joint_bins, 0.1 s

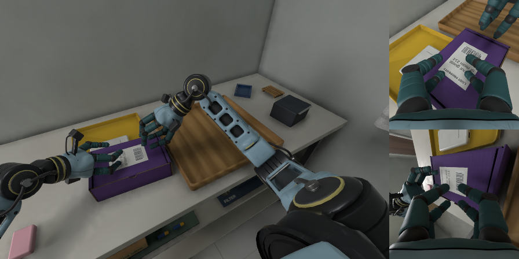R joints 29 38 -7 107 -103 91 -43, 517 -195 130, 30 64 -71, -17 -70 -70, 14, tips 19 -16 131, 19 14 131, -19 15 132, -19 -15 131. L joints 51 20 -53 90 -111 50 -111, 560 -87 101, 32 -79 -52, -93 -37 -1, 40, tips 19 28 131, 19 -28 131, -19 -26 131, -19 29 132. Torso joints 613. Base. Head -39 41. Camera 120 -54 521, 58 -47 -66, -63 -78 0

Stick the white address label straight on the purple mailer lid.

120 132 140 135 134 133 129 33 128 128 128 128 128 128 128 128 128 128 128 128 128 124 126 126 124 127 131 91 128 128 128 128 128 128 128 128 128 128 128 127 128 128 128 128 128 128
